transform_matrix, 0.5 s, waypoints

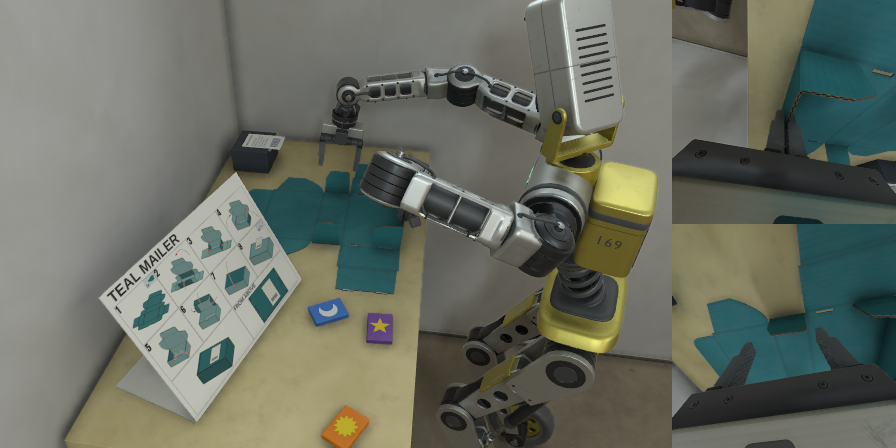R 621 -129 100, 8 11 -99, -94 -32 -11, 84. L 391 -33 61, 18 -39 -90, 94 33 5, 2. Base. Camera 23 1106 960, 35 -71 -62, -90 -44 0
right matrix: 0.327 -0.942 0.077 0.621 -0.942 -0.318 0.110 -0.129 -0.079 -0.109 -0.991 0.100; gripper: 0.084
left matrix: -0.276 0.943 0.183 0.391 0.861 0.328 -0.388 -0.033 -0.426 0.051 -0.903 0.061; gripper: 0.002
base: 0.000 0.000 0.000

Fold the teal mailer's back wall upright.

right matrix: 0.326 -0.943 0.066 0.623 -0.941 -0.318 0.114 -0.130 -0.087 -0.099 -0.991 0.054
left matrix: -0.289 0.942 0.168 0.391 0.861 0.333 -0.385 -0.033 -0.419 0.033 -0.907 0.042; gripper: 0.003
